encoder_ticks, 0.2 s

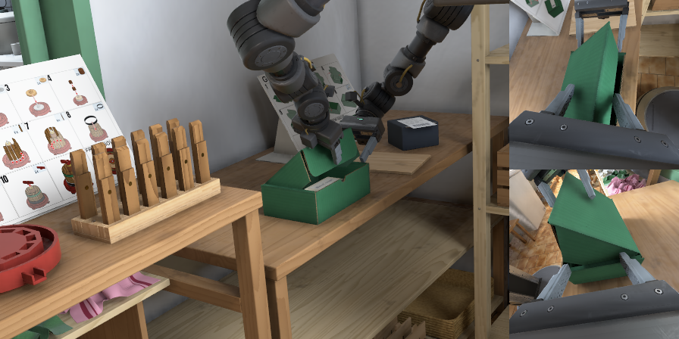R joints 53 22 -122 38 12 53 56, 536 -159 822, -1 85 -52, 100 2 1, 90. L joints 58 17 -105 81 -18 -18 38, 514 -25 870, 27 -58 -77, -94 1 -34, 70. Torso joints 918. Base. Camera -420 1337 1331, 62 -73 -28, -78 -62 -10
2646,2295,658,2477,2184,2656,2684,90,2708,2237,848,2966,1842,1848,2485,70,918,0,0,2048

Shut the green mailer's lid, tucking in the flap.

2640,2287,661,2460,2179,2661,2688,90,2683,2223,840,2922,1869,1863,2459,70,917,0,0,2048
